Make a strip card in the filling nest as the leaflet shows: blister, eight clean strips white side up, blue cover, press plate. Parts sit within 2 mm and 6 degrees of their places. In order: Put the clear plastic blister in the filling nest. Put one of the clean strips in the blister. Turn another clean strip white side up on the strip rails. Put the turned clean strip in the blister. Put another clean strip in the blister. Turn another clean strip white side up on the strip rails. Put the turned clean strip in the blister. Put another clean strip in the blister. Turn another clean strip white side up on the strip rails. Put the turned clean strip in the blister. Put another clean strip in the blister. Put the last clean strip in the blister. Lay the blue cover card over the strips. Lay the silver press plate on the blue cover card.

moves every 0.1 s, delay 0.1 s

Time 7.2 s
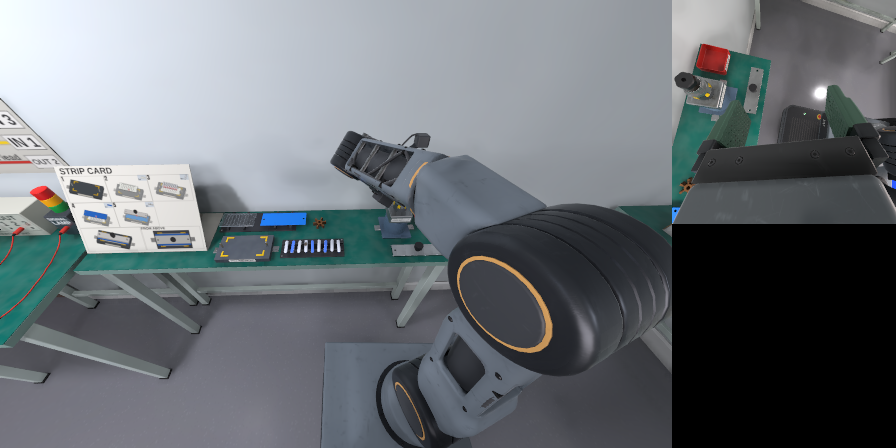C548 R543585347579561502527468409094e534534270

hold
B501500504
B504500515
B509500530
B513501546
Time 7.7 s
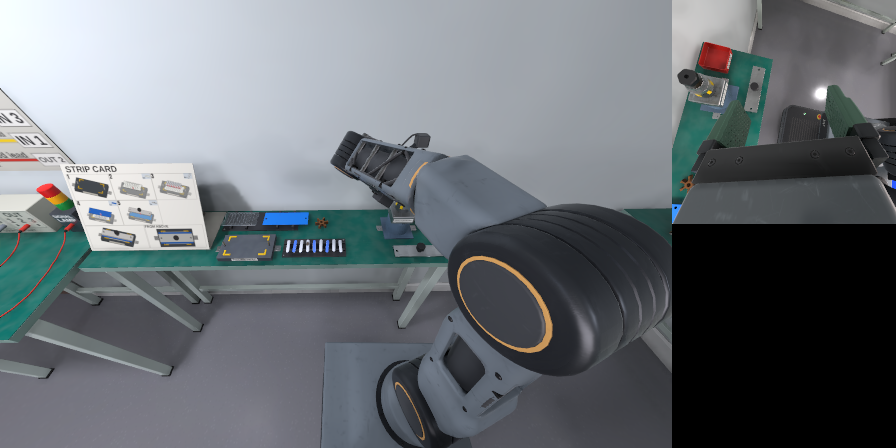C548 R543585347579561502527468409094e534534270

R499500501 B517501558
B520501567
R499500500 B521501572
B522502576
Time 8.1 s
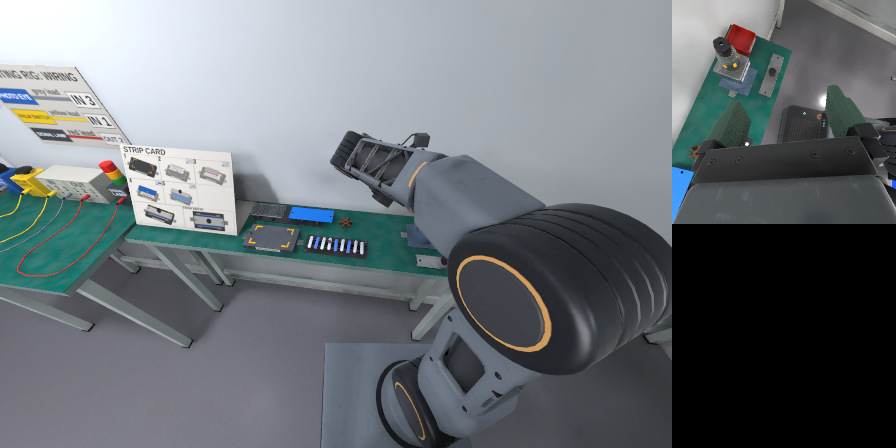C548 R543585347579561502527468409094e534534269

B523502577
B522501571
B519501565
R500500500 B516501556
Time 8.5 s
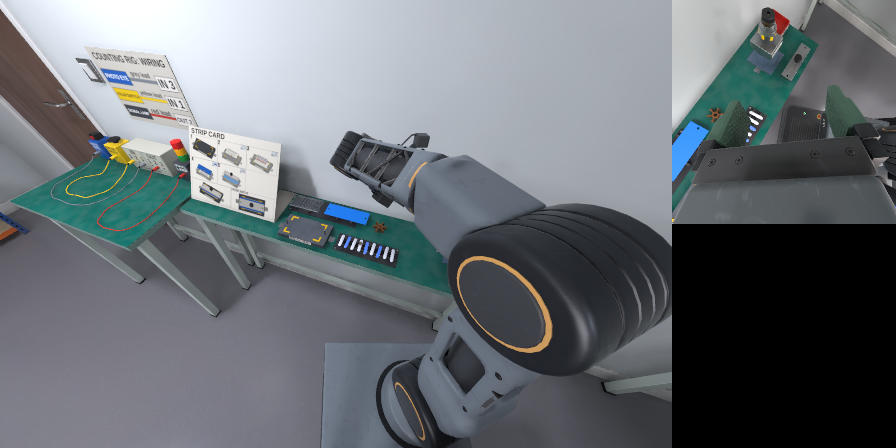C548 R543585347579561502527468409094e534534269

B513501545
B509500528
R501500500 B504500513
R502500499
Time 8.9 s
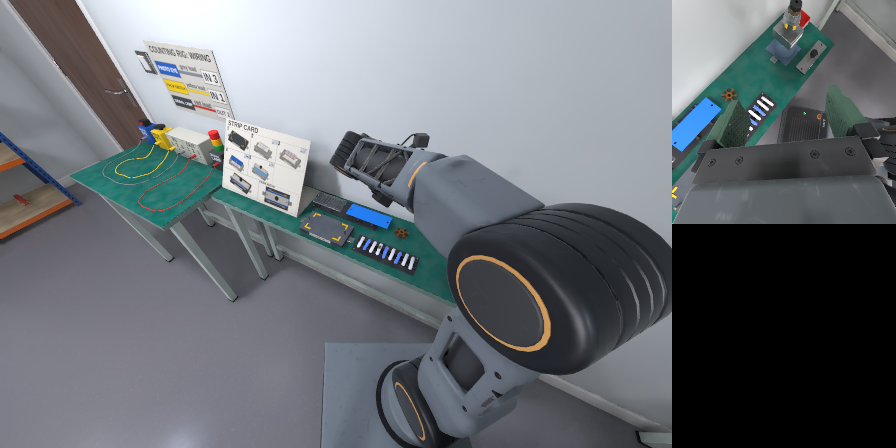C548 R543585347579561502527468409094e534534270

hold
hold
hold
R497504503503503503494
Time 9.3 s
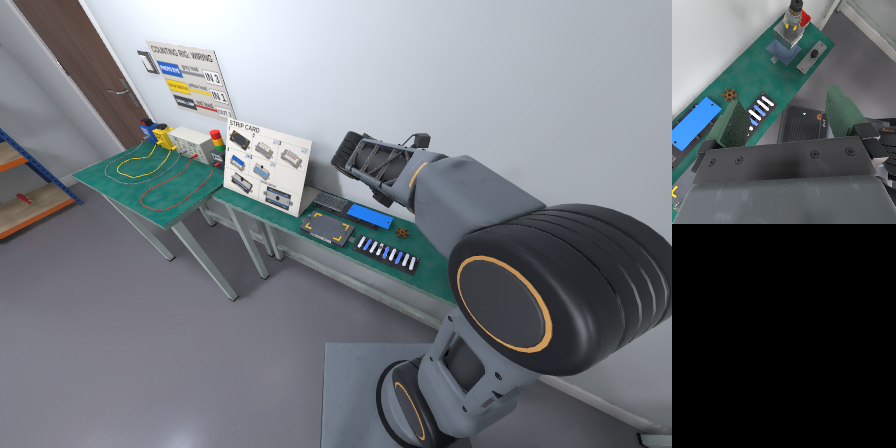C548 R543585347579561502527468409094e534534270

R494510507506508506500
R489517513510514511500
R485522517513518514500
R482525520516523517500
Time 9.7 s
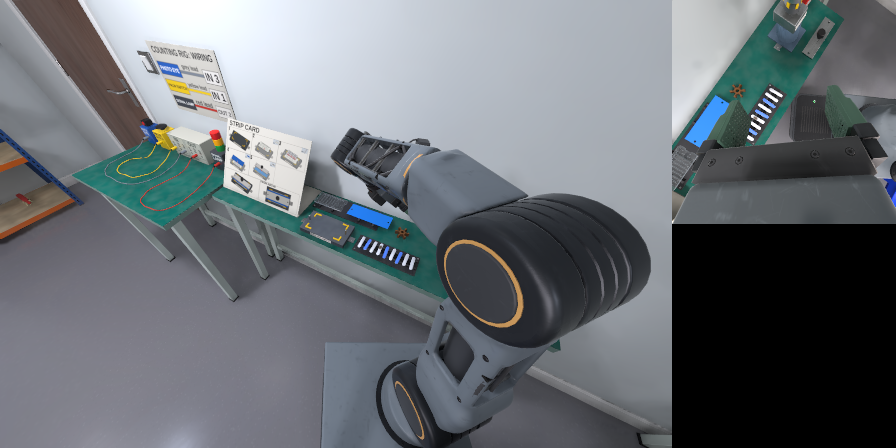C548 R540590351572569498517480403089e533535274

R479528522517528519500
R478529523516531519500
R478528524515532518500
R477526524513533517500
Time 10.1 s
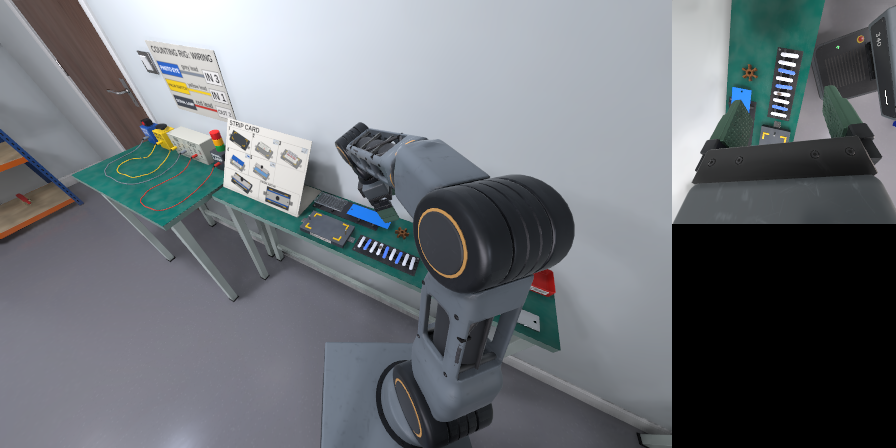C548 R531601360550586491479502402088e530538284

R477525523512534516500
R478525523510535516500
R478524524509536515500
R478522525507536515500
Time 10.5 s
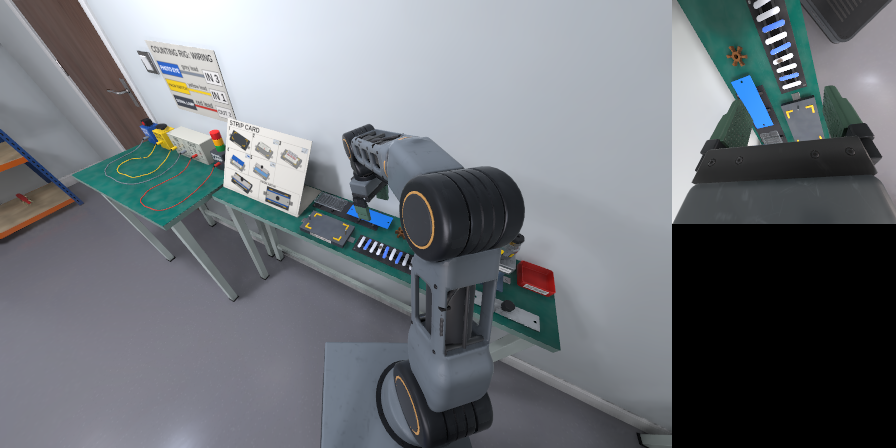C548 R522612370523596488434506425088e529542295

R479521525505536514500
R480520524503537514500
R480519525502537514500
R481518525501537514500
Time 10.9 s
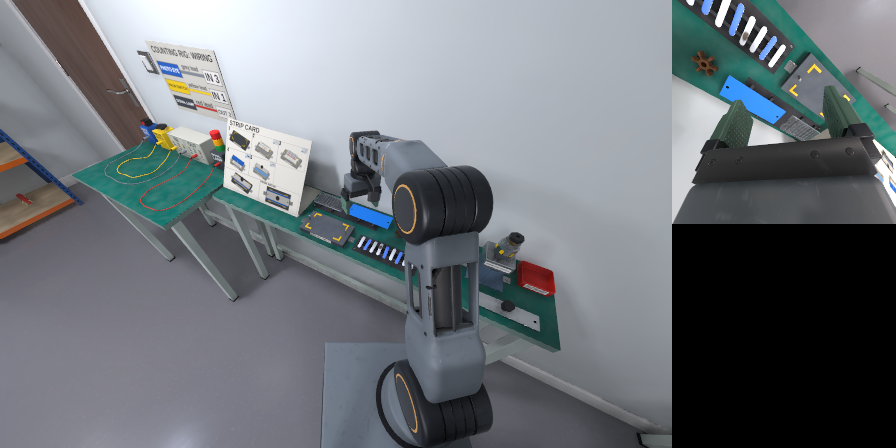C548 R513620380497599488405494470088e529548305

R482518526500537514500
R483517526498537514500
R483516527496537514500
R484516526495537514500
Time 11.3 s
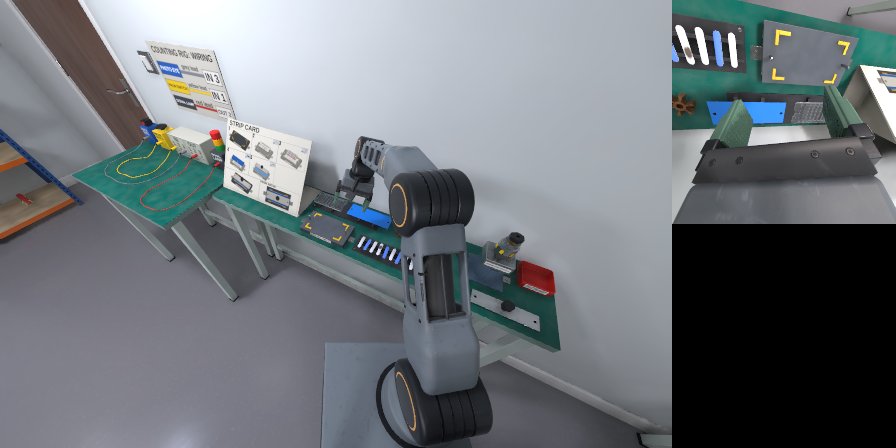C548 R505627391473596494406475522088e530554313

R485516526494537514500
R487515527493536514500
R488514527492535514500
R489514527490535515500
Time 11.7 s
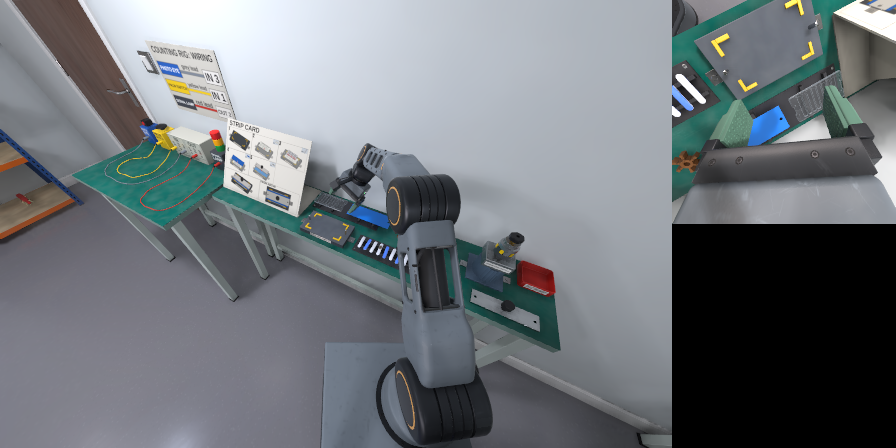C548 R499634402454589504436464568088e531562320

R490513527490535516500
R492514527489535516500
R493513527488534516500
R494513527487533517500
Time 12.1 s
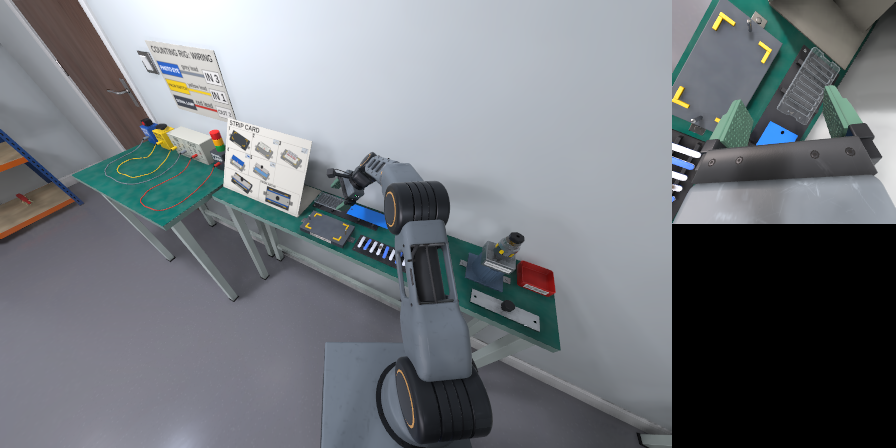C548 R495639413441579517485469594088e532569326

R494513526487532517500
R496513523488529516500
R497511520489525515500
R499508516492519512500
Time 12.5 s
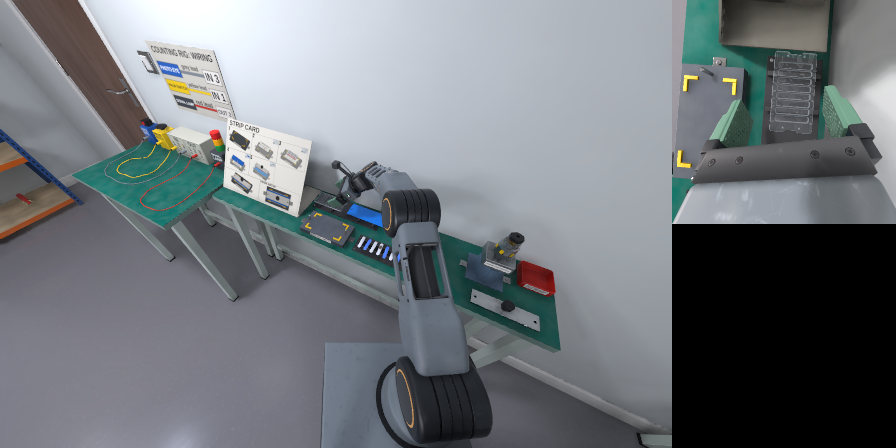C548 R493645424433568530532489594088e533577330

R500505511495513508500
R500502505497507504500
hold
hold
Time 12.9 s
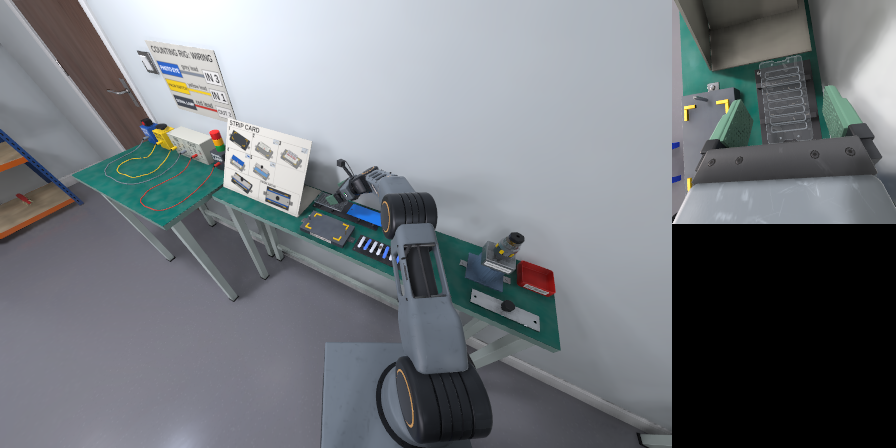C548 R492646427432564536547501588088e533581332

R500500500
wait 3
R495503502
R490506504
R485511506501499500500
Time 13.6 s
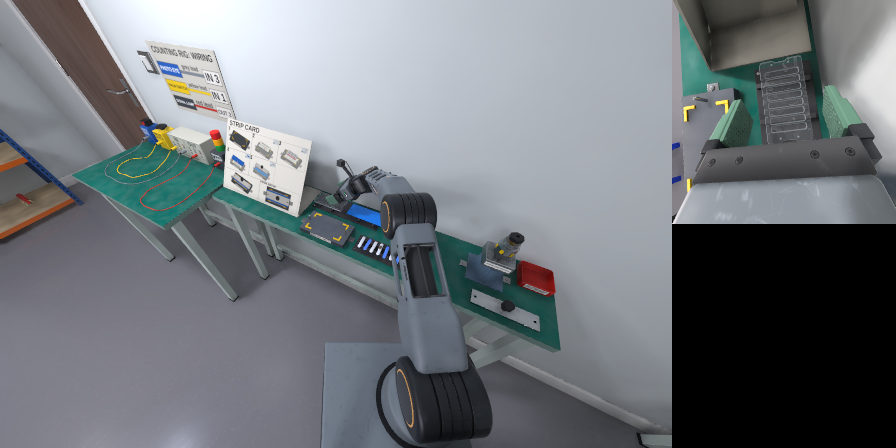C548 R492647428432564536547500588088e533582332

R484513506
R488514505
R493512503500500500481
R497507502
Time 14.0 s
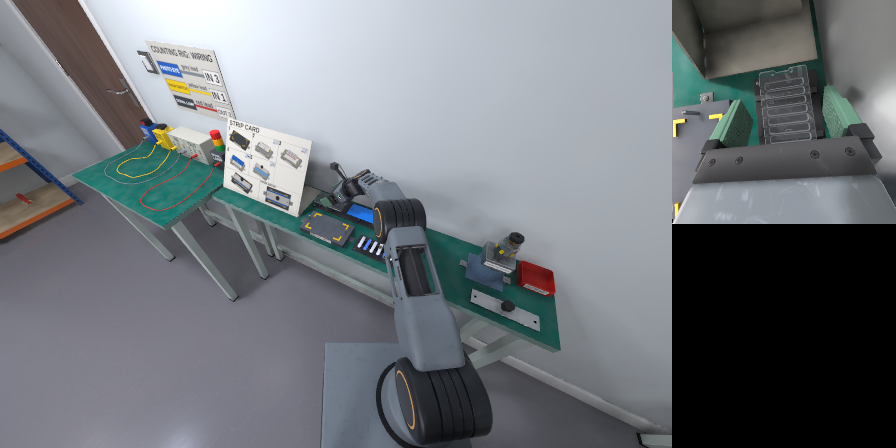C548 R486652430432564536546500589088e530588334

R499503501
R500501500
hold
hold
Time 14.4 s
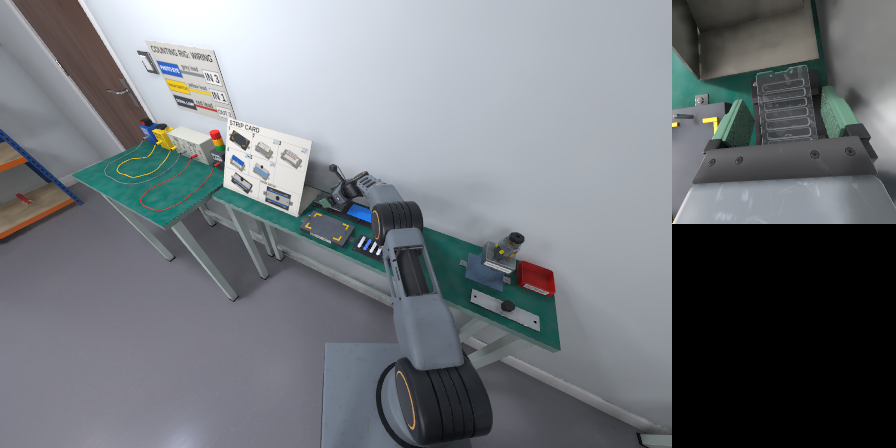C548 R485654431432564536546500589080e529590335

hold
hold
R500491497
R499482491
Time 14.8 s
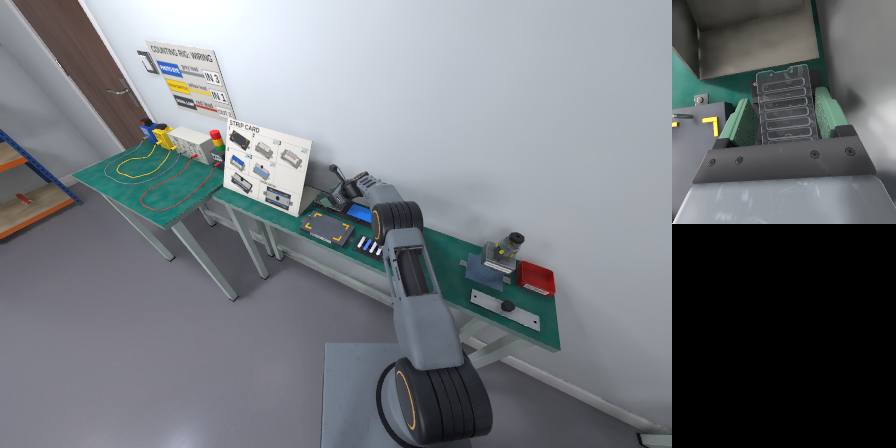C548 R485654430432564536546500589071e529590335

R498476477
R497477463
R496484451
R495494446
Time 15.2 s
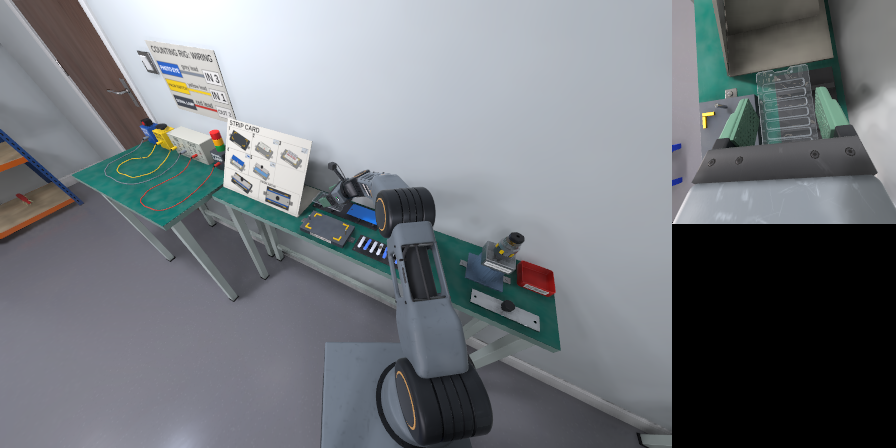C548 R484645419432563537547499588071e529576329

R496501447499501499500
R496503452
R497505462
R498507474
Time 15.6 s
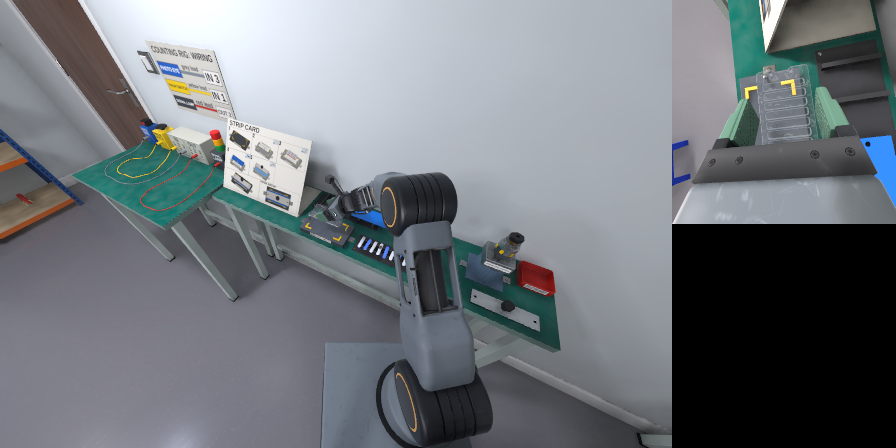C548 R483645399433564537548499588071e528560318

R499505486
hold
hold
hold
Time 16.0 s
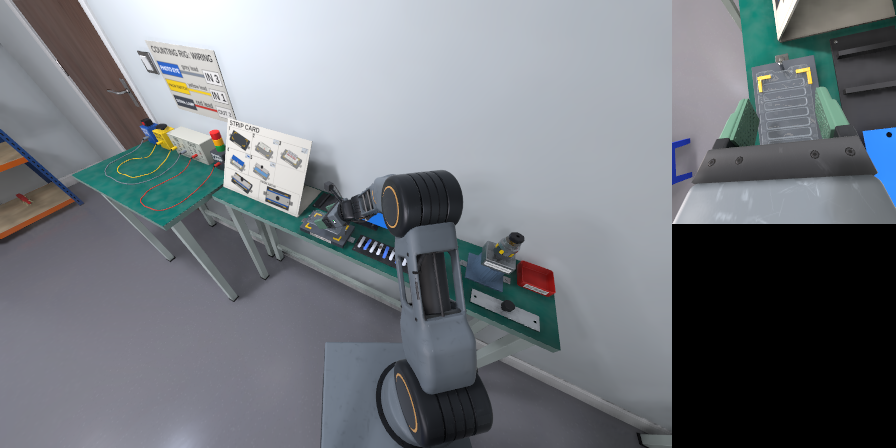C548 R482646394433564537548499588071e528557315

hold
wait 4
R500506500500499500500
R500511500
R500514500
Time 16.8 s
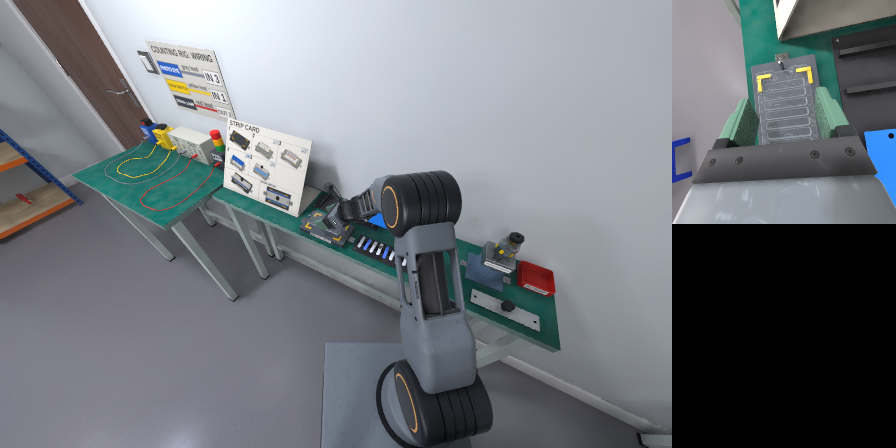C548 R482648394432564536547500588071e528557315

R500512500
R500510500
R500507501
hold
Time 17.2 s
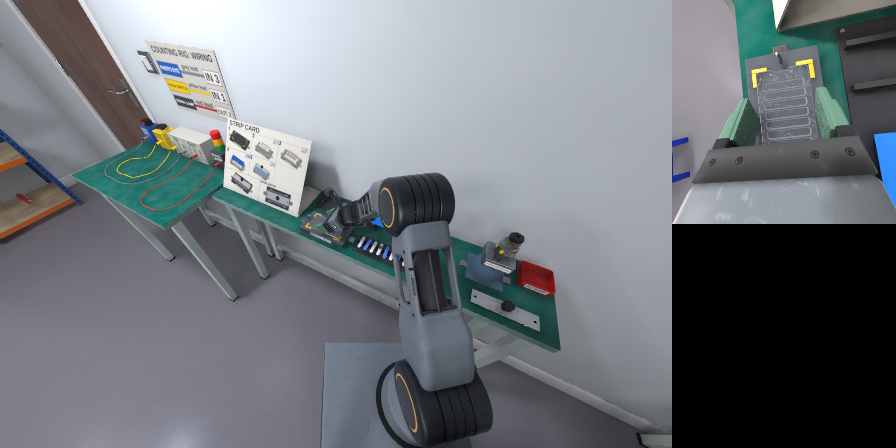C548 R482652394432564536547500588071e527560318

R500503500
hold
hold
hold
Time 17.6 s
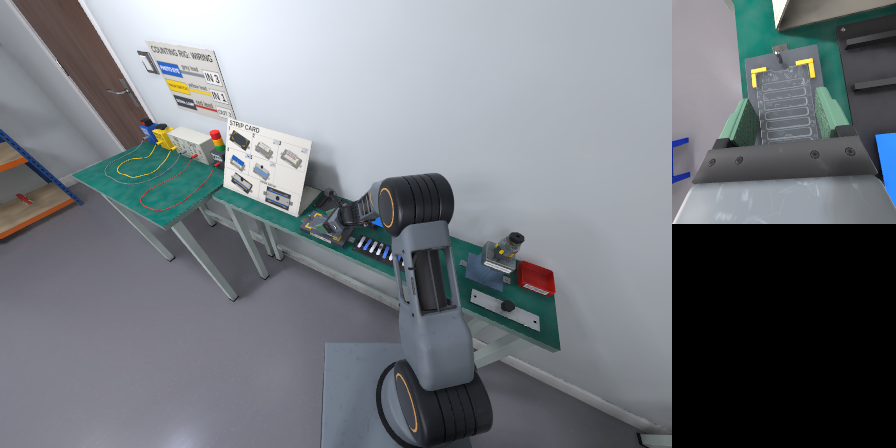C548 R482653394432564536547500588071e527560318

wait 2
R500500500
R501499501
R501500501
R500502500
hold
R500501500
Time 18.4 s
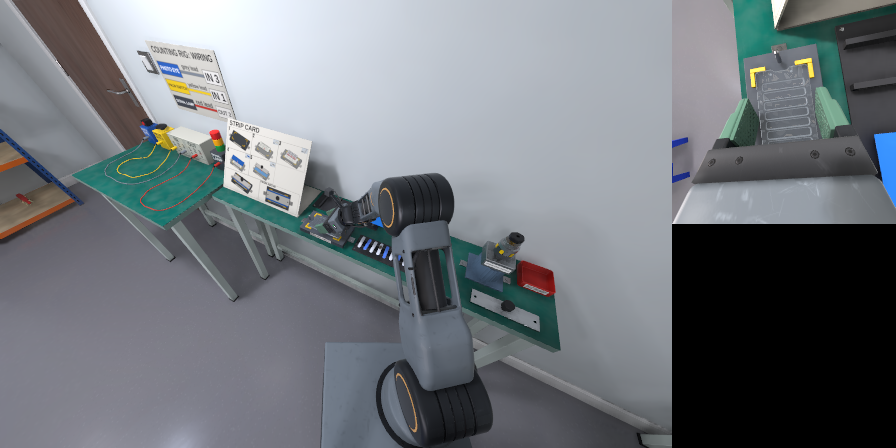C548 R482653394432564536547500588071e528560318

hold
hold
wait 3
R500500500500499500513
hold
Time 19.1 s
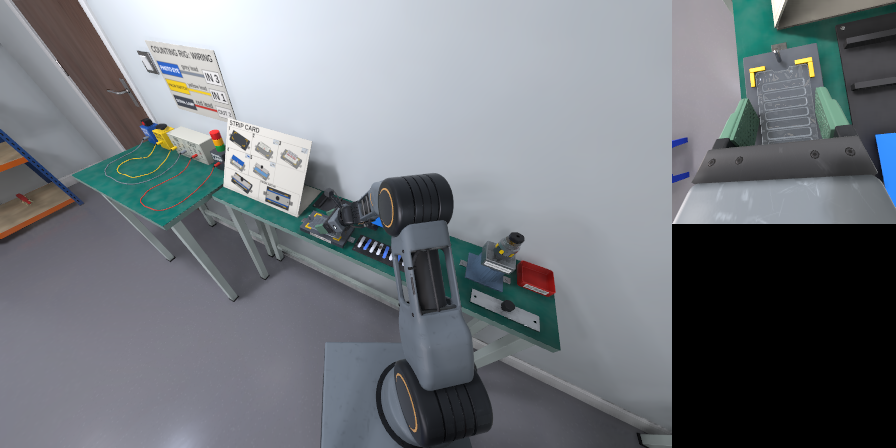C548 R482653394432564536547500588071e528561318

R500500500500500500500
hold
hold
hold
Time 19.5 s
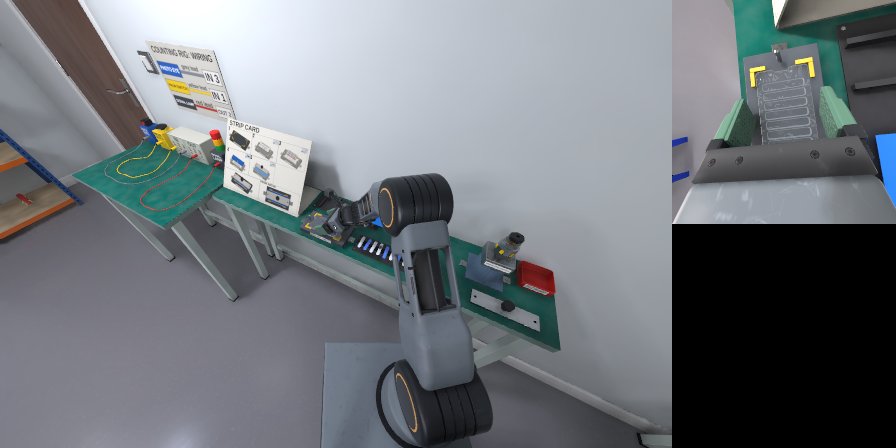C548 R482653394432564536546500589084e528561319

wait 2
R503493499500500500480
R507487496
R517482491
R527483485499500499500
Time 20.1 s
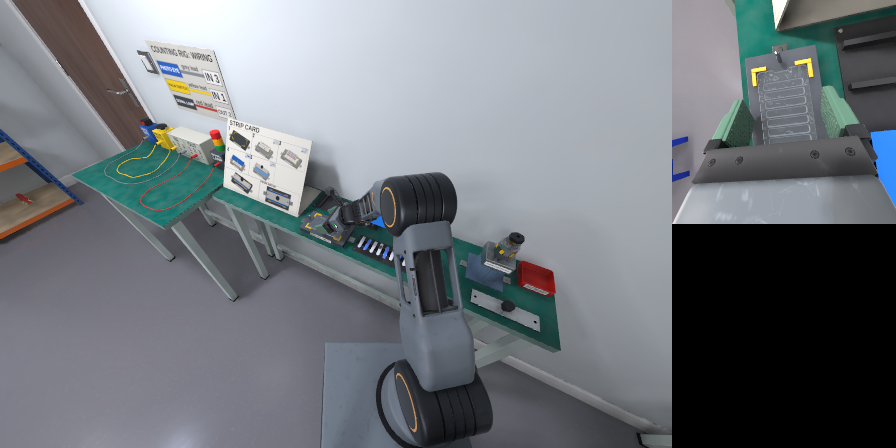C548 R484651393432564536546499589084e528559317

R536488481
R539496478499500499500
R539502478
R537505479499500499500
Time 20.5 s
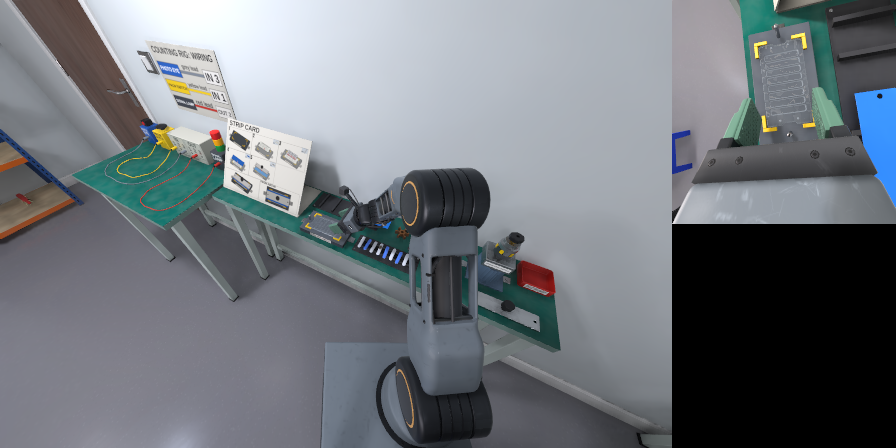C548 R497646386433565536547500588064e535552311

R533509482
R528511485
R521512488
R515510491
